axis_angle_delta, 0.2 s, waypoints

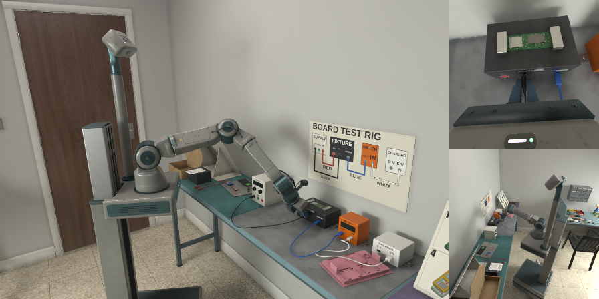R 761 -93 39, 52 28 -81, 47 -88 -1, 9. Base. Camera 334 -1324 701, 5 97 -26, 100 -7 -4

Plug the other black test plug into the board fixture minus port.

position: 1.0 0.5 0.0; rotation: 0.18 -0.95 -0.25 0.8; gripper: 0.0
base: 0.0 0.0 0.0
